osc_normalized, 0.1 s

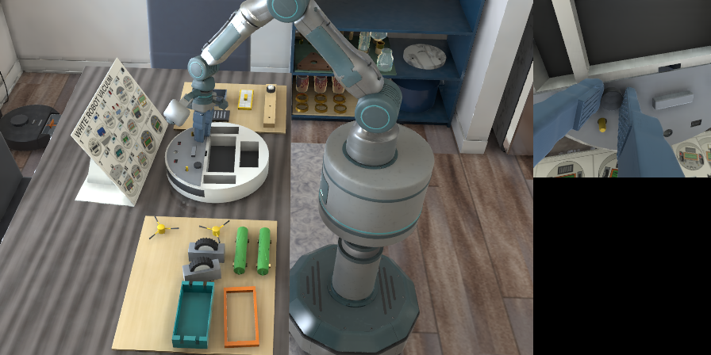R 562 -105 839, 8 19 -98, 38 90 21, 22. Base. Camera 338 1475 2103, 0 -74 -67, -100 -2 2

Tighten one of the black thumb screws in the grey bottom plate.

[0.011, -0.011, 0.000, 0.001, 0.002, -0.312, 0.74, 0.000, 0.000, 0.000]
